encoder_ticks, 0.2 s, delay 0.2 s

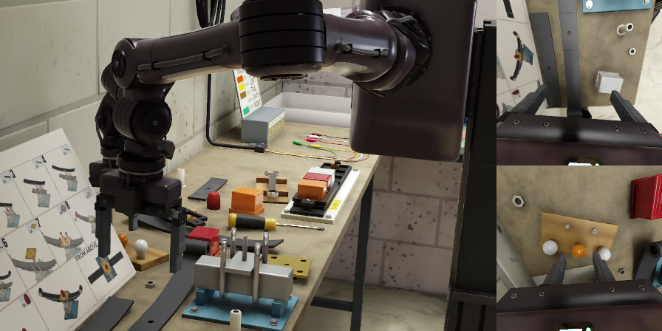R joints 88 -3 -119 45 -66 24 59, 583 -12 75, -7 7 -100, -99 10 7, 45. L joints 124 74 -135 117 -75 3 -148, 395 353 164, 1 0 -100, -99 14 -1, 110. Torso joints 824. Base. Camera -37 1423 609, 24 -94 -25, -96 -26 5
3049,2010,689,2555,1300,2325,2715,45,3464,2886,517,3380,1189,2080,365,110,824,0,0,2048

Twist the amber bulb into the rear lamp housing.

3003,1991,672,2507,1331,2321,2702,45,3464,2886,517,3380,1189,2079,365,110,824,0,0,2048
